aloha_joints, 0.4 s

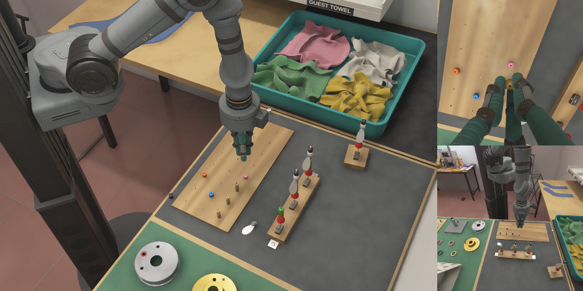R joints 65 -53 50 123 2 8 62, 427 -199 920, 1 1 -100, 98 19 1, 12. Torso joints 906. Base. Camera 185 -996 1908, 14 64 -75, 95 -31 -9
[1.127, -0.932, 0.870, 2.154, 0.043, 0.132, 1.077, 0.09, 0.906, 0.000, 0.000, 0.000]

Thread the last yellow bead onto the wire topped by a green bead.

[1.074, -0.565, 0.774, 1.989, -0.107, 0.436, 0.758, 0.05, 0.905, 0.000, 0.000, 0.000]
